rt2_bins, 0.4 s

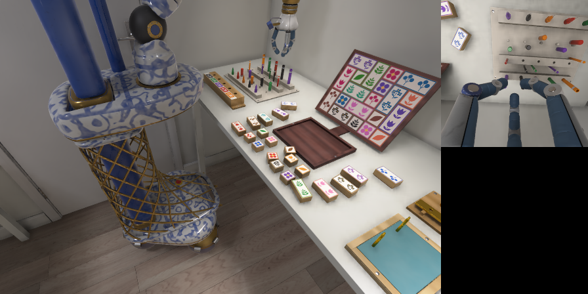R 611 16 973, -1 0 -100, 43 90 0, 25, tips 0 -22 146, 17 10 146, -17 10 147. Base. Camera -65 -799 1312, 31 69 -65, 91 -42 -2

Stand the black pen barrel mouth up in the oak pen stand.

0 161 148 100 128 127 115 242 128 130 130 133 131 130 123 131 131 128 128 128
